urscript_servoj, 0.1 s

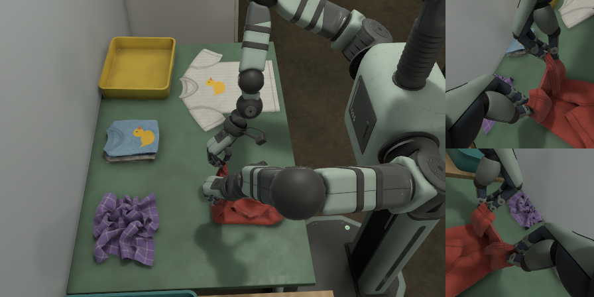R joints 116 22 40 121 25 30 -21, 456 -65 900, -5 13 -99, 95 30 -1, 0, tips 14 30 105, 18 42 105, 5 43 105, -11 38 102. L joints 116 18 37 115 14 21 -34, 465 35 897, -8 -11 -99, -86 51 1, 0, tips 13 -30 105, 18 -42 106, 5 -43 106, -10 -39 102. Torso joints 765. Base. Camera 480 678 1920, -2 -62 -79, -100 5 -1
servoj([2.0256, 0.3905, 0.6896, 2.1193, 0.4313, 0.5218, -0.3626]) # right
rq_move(254) # right
set_thumb([0.014, 0.030, 0.105]) # right
set_index([0.018, 0.042, 0.105]) # right
set_middle([0.005, 0.043, 0.105]) # right
set_ring([-0.011, 0.038, 0.102]) # right
servoj([2.0246, 0.3187, 0.6406, 2.0101, 0.2504, 0.3643, -0.5903]) # left
rq_move(255) # left
set_thumb([0.013, -0.030, 0.105]) # left
set_index([0.018, -0.042, 0.106]) # left
set_middle([0.005, -0.043, 0.106]) # left
set_ring([-0.010, -0.039, 0.102]) # left
set_torso([0.765])
set_base([0.000, 0.000, 0.0000])

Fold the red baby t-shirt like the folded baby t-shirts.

servoj([2.0358, 0.3730, 0.6917, 2.2166, 0.4630, 0.6117, -0.2930]) # right
rq_move(255) # right
set_thumb([0.017, 0.065, 0.087]) # right
set_index([0.015, 0.021, 0.095]) # right
set_middle([0.004, 0.033, 0.100]) # right
servoj([2.0412, 0.3379, 0.6297, 2.1172, 0.2470, 0.4496, -0.5814]) # left
set_thumb([0.017, -0.065, 0.087]) # left
set_index([0.016, -0.022, 0.095]) # left
set_middle([0.004, -0.031, 0.099]) # left
set_ring([-0.010, -0.038, 0.102]) # left
set_base([0.000, 0.000, -0.0001])
